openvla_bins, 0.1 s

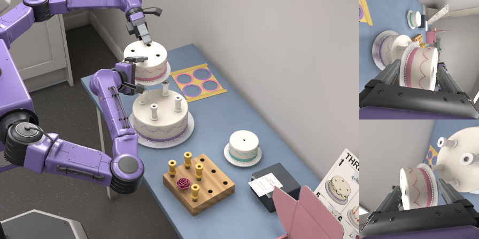R -128 -158 1943, 52 -21 83, -7 96 29, 94. L -112 -261 2053, 36 87 -33, -4 -34 -94, 94. Base. Camera 1474, 1 -72 -69

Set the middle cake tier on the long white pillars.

136 136 120 128 125 127 255 137 136 120 128 128 127 255 128 128 128
